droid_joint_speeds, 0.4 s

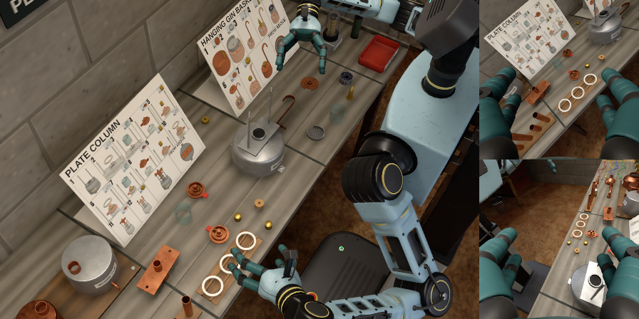R joints 49 46 -42 100 128 -85 28, 398 -72 385, -39 84 -39, 92 38 -9, 96, tips 19 -56 131, 19 57 132, -19 57 132, -19 -57 132. L joints -45 7 86 128 115 -96 4, 203 435 333, 77 -44 -47, -62 -70 -36, 96, tips 19 56 131, 19 -57 131, -19 -57 131, -19 57 132. Torso joints 774. Base. Camera -19 843 1358, 32 -48 -82, -83 -56 0

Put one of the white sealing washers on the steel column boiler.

[-0.03, 0.37, -0.13, 0.23, -0.68, -0.03, -0.17, 0.40, 0.000, 0.035, 0.000, 0.000, -0.032, 0.000, 0.000, -0.033, 0.000, 0.000, 0.032, 0.000, 0.04, 0.49, -0.81, 0.12, -0.97, 0.41, 0.22, 0.41, 0.000, -0.037, 0.000, 0.000, 0.037, 0.001, 0.000, 0.037, 0.001, 0.000, -0.037, 0.001, 0.000, 0.000, 0.000, 0.000]
